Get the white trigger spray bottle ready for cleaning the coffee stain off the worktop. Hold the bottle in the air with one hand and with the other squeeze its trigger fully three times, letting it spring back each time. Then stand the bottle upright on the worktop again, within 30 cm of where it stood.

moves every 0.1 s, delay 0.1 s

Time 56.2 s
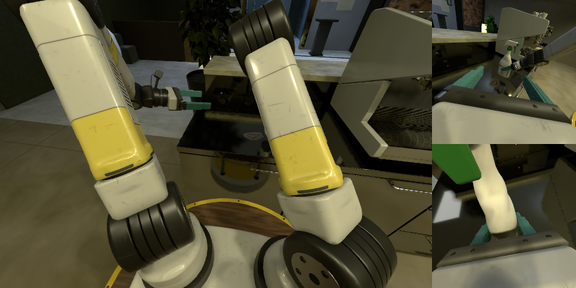C539 R571621442513565575599499483057e522514344 L492578418591524534535501406094e441497334

R460487492500481501500 L546484511495500513500
R461487491501481500500 L546486511495500513500
R461487491501481500500 L546487512496499513500
R465489492500483501500e506494494 L542491511496499511500
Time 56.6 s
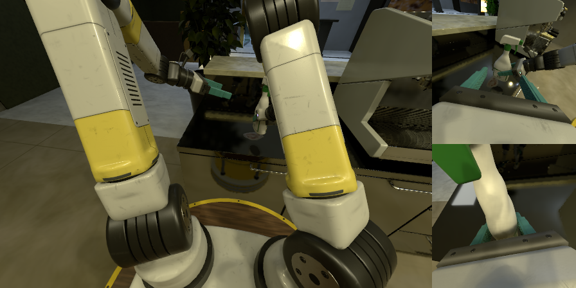C539 R554615439493564576599499510057e526506337 L512571423585544530534500406086e451491329

R472490493500486501500e505496497 L538496509497500508500
R478491494501490501500e505497498 L529502508498500505500
R484493495501493500500 L520504505
R491495497501496500500 L510503502
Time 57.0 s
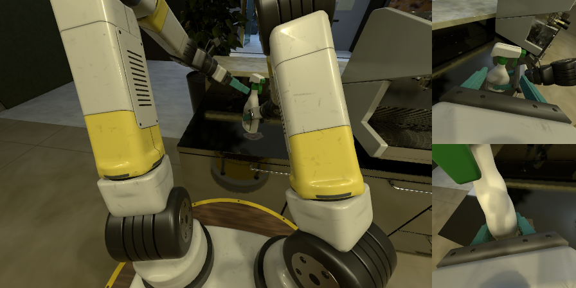C539 R542612437476565573595500531057e528503334 L529570427578555528534500406086e458491331

hold
hold
hold
hold
hold
